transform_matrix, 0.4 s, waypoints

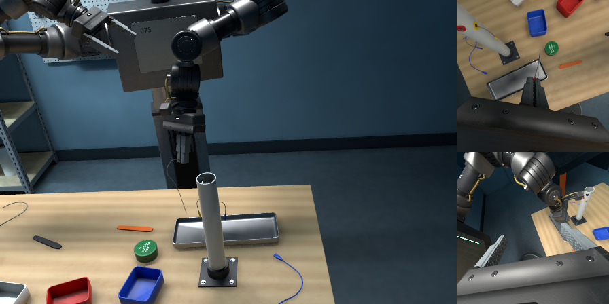R 364 -126 513, 27 77 -57, 91 -40 -11, 110. L 571 -20 251, 33 -19 -92, -74 -65 -14, 3. Camera 1480 -37 808, -84 13 -52, 20 98 -8
right matrix: 0.313 0.910 0.273 0.364 0.490 -0.401 0.774 -0.126 0.814 -0.108 -0.571 0.513; gripper: 0.110
left matrix: 0.577 -0.745 0.335 0.571 -0.733 -0.653 -0.188 -0.020 0.359 -0.137 -0.923 0.251; gripper: 0.003

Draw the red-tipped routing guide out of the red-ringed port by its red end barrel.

right matrix: 0.312 0.910 0.273 0.364 0.490 -0.400 0.774 -0.125 0.814 -0.108 -0.571 0.514
left matrix: 0.532 -0.779 0.331 0.577 -0.771 -0.608 -0.189 -0.030 0.348 -0.155 -0.924 0.243; gripper: 0.000
